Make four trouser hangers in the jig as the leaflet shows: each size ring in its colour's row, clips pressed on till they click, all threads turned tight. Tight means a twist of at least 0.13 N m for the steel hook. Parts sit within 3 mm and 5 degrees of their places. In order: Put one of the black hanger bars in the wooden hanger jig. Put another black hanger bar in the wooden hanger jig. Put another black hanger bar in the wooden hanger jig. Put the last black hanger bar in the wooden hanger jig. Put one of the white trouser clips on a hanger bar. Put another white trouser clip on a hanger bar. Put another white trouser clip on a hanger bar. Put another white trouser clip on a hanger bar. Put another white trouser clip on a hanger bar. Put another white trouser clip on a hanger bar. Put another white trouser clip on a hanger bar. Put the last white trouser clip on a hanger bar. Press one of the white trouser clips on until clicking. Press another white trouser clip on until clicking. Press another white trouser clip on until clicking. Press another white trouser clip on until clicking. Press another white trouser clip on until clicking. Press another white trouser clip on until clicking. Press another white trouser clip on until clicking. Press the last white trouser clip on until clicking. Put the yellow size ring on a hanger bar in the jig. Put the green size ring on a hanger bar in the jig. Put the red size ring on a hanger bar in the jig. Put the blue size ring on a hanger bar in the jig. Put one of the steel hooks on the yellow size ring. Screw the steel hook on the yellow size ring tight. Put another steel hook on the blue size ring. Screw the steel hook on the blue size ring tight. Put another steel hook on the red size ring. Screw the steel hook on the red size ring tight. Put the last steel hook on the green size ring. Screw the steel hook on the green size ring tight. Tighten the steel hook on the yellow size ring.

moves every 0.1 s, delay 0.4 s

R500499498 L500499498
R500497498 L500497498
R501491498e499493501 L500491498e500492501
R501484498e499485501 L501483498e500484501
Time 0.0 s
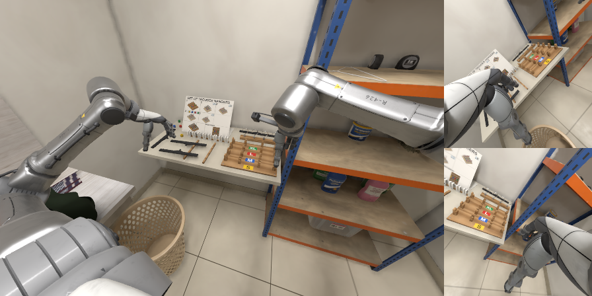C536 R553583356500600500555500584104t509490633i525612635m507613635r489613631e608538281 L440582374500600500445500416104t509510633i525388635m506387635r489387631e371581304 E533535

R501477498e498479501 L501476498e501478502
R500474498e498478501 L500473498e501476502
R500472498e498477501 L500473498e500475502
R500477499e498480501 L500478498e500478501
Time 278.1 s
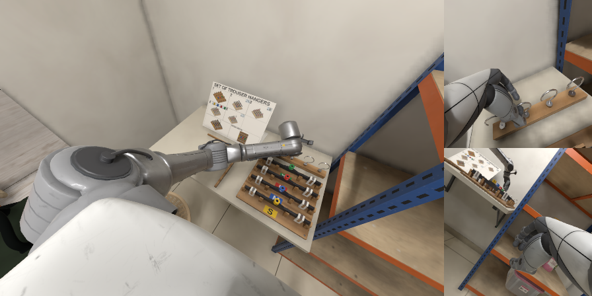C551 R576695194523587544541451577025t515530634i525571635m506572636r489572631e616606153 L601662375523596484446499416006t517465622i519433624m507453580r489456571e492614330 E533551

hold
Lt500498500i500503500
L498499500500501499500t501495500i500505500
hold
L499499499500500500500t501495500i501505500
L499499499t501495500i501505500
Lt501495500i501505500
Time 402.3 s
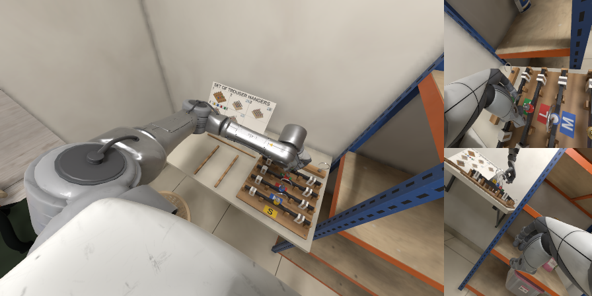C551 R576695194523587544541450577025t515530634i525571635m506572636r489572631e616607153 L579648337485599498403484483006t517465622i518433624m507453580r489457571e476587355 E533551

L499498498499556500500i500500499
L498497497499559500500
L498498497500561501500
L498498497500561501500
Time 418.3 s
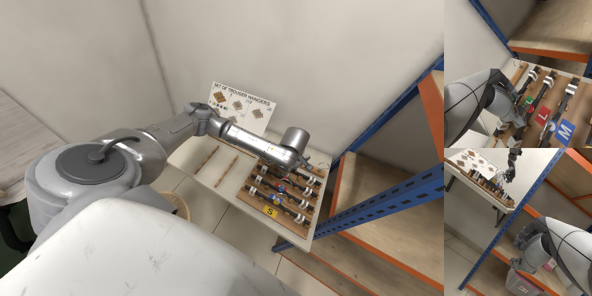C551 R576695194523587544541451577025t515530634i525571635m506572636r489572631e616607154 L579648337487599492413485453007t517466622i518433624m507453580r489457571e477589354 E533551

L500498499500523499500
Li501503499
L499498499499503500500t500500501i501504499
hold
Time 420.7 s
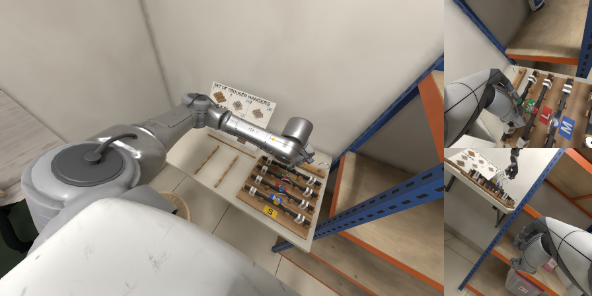C551 R576695194523587544541450577025t515530634i525571635m506572636r489572631e616607153 L579639337486599494409485462006t517465622i518434623m507453580r489457571e477582357 E533551

L510490504499496498500
L515495505499494497500
L524501509498491496500
L532506511498489494500
L539511514498486493500
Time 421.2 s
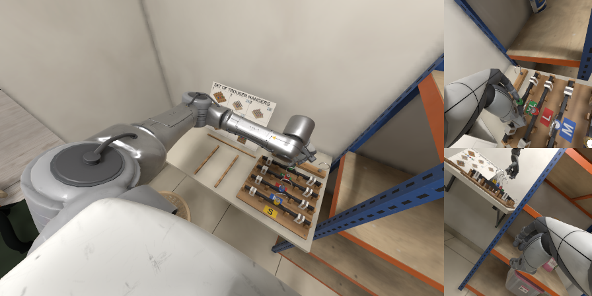C551 R576695194523587544541450577025t515530634i525571635m506572636r489572631e616607153 L580636337487599494409486461006t517465622i519433623m507453580r489457571e478580357 E533551

L544515515497484492500
L545517515497484492500
L544519515498484491500e535515475
L543518515498484491500
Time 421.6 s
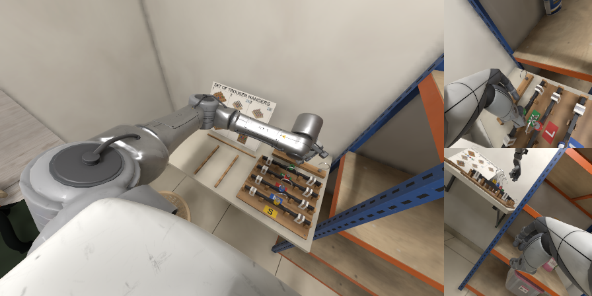C551 R576695194523587544541451577025t515530634i525571635m506572636r489572631e616607153 L591637341494599490414489450006t517466622i519433623m507453580r489457571e485582354 E533551

L539517514498485492500
L531514511499488493500
L523510508500491495500
L518509506500493496500
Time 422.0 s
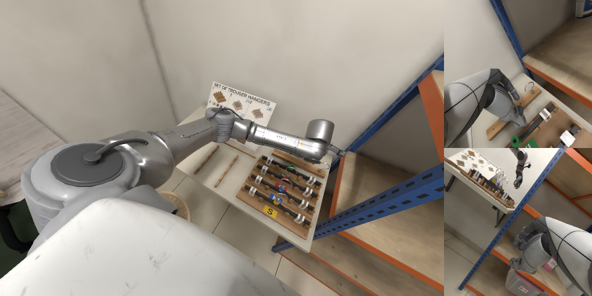C551 R576695194523587544541451577025t515530634i525571635m506572636r489572631e616607153 L610644347507599485427494432006t517466622i518433623m507453580r489457571e499589345 E533551

L515509505500494496500
L510512504500495497500
L506513503500497498500
L502509501
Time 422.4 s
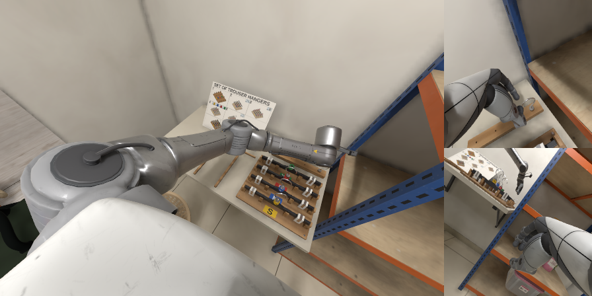C551 R576695194523587544541451577025t515530634i525571635m506572636r489572631e616607153 L625650352518597484440498420006t517466622i518433623m507453580r489457571e511592334 E533551

hold
hold
hold
L499508500500499499500
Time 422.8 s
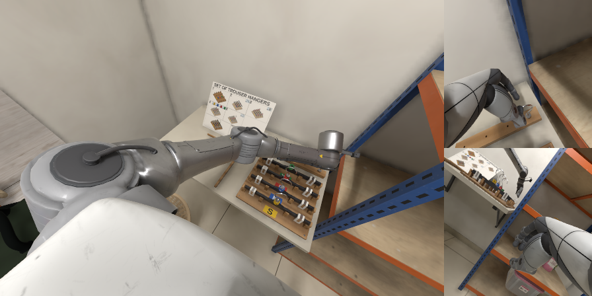C551 R576695194523587544541451577025t515530634i525571635m506572636r489572631e616607153 L631655354522596484445499416006t517466622i518433623m507453580r489457571e518594327 E533551

L500517500
L500514500501499500500
L500506499
hold
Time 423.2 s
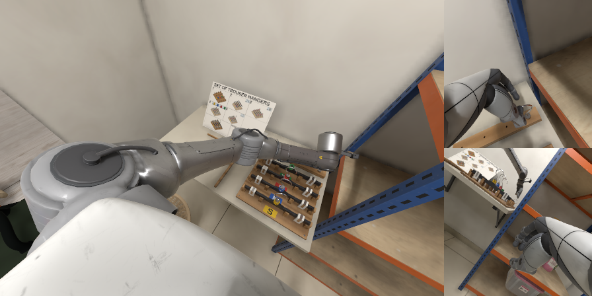C551 R576695194523587544541450577025t515530634i525571635m506572636r489572631e616607153 L631656354523596484445499416006t517466622i518433623m507453580r489457571e518594326 E533551

hold
L497498500
hold
hold
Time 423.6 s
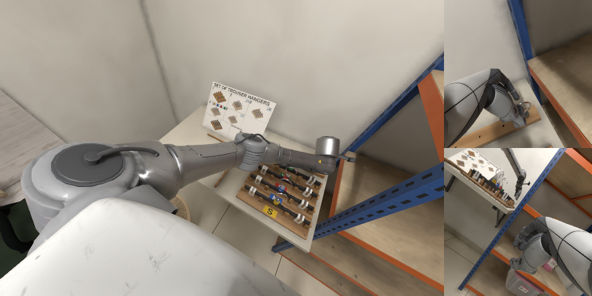C551 R576695194523587544541451577025t515530634i525571635m506572636r489572631e616607154 L632662355523596485446500416006t517466622i518433623m507453580r489457571e520596322 E533551

hold
L499499499500501499500t500498500i500503500
Lt500496500i500504500
Li500504500
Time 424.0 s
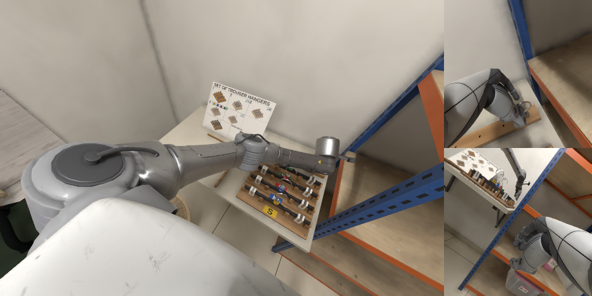C551 R576695194523587544541451577025t515530634i525571635m506572636r489572631e616607153 L632662355523596485446500416006t517466622i519433623m507453580r489457571e520596322 E533551

L498498500t501496500i501505500
Lt501496500i501505500
Lt501496500i501505500
Lt500496500i500505500
L498499499500499500500t501496501i500504500
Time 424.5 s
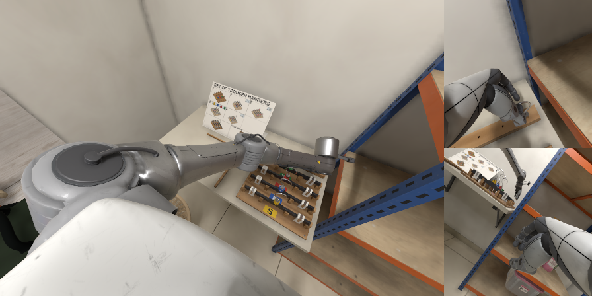C551 R576695194523587544541451577025t515530634i525571635m506572636r489572631e616607153 L632662355524596485446500416002t518463622i519436624m507453580r489457571e520596323 E533551

Lt500501500i500501499
L498497499t500496498i501504497m500500499r500500499
L498489500t500496498m500500497r500499498
L498481500500501500500t500495498i500504498r500500497
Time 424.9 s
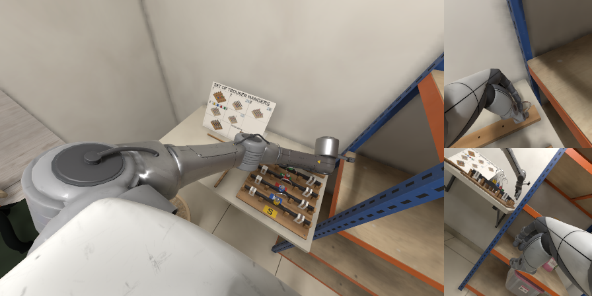C551 R576695194523587544541451577025t515530634i525571635m506572636r489572631e616607154 L632662355524596485446500416000t518458622i520442624m507453580r489457571e520596323 E533551

L494481500500503500500t500495498m500500497r500500497e492492515
L489484499500505500500t500494498i501505498m500500497r500500497
L486487499500507500500t500494498m500500497r500500497
L484489499499509500500t500495498i501504498m500500497r500500497
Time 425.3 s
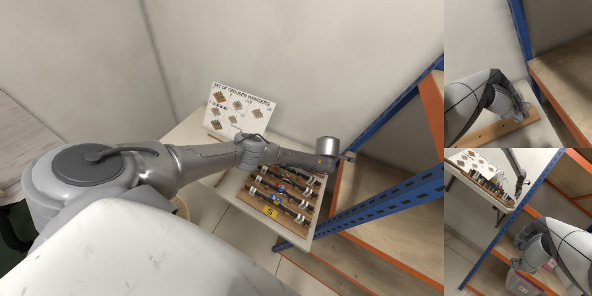C551 R576695194523587544541451577025t515530634i525571635m506572636r489572631e616607154 L632660355524596485446500416000t518457622i520443623m507453579r489457570e519596324 E533551

L481489499499511500500t500496498i500504498m500500497r500499497
L476487499500514500500t500494498i500505498m500500497r500499497
L468482498500520500500t500493497i501506497m500500497r500499497
L460477498499525500500t500492496i501507496m500500497r500499498e459479537
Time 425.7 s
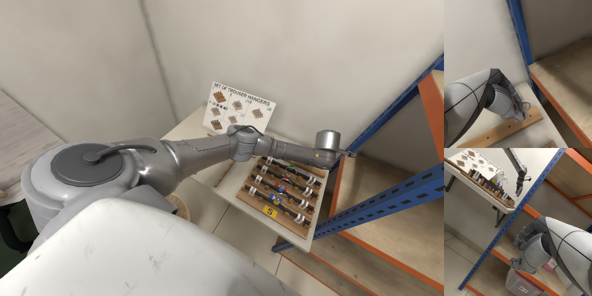C551 R576695194523587544541450577025t515530634i525571635m506572636r489572631e616607153 L629654354523596484441501419000t518457622i520444623m507453575r489456566e513594331 E533551

L455476498499527500500t501490496i502508496m500499497e457472537
L454477497499528500500t501489495i502509495r500498499
L454482496499529500500t501489495m500499498
L456487497499528501500t501489495
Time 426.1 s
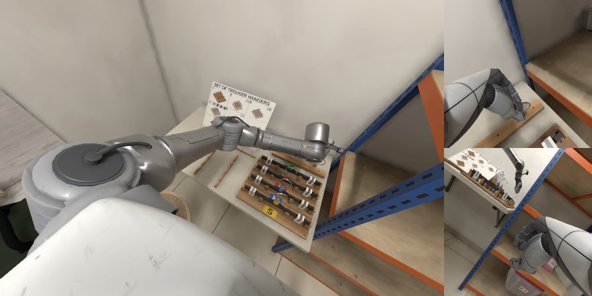C551 R576695194523587544541450577025t515530634i525571635m506572636r489572631e616607153 L619648354519596480425501434000t518457622i520444623m507453571r489455562e501592342 E533551

L463492498499524501500t501489495
L473495498499518500500t501489495
L485497498499510500500t501489495
L494498499t501489495
